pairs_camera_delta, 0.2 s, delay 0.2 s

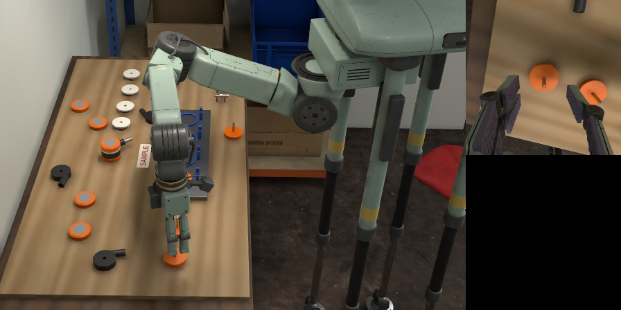R -124 170 1486, -2 79 61, -31 -59 75, 59. Base. Camera 1932, 2 -79 -61

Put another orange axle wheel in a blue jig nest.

position x=-1 y=+4 z=+3 rotation rx=-0.3 ry=-0.1 rz=+0.1 | base forward=+0 left=+0 turn_left=+0.0
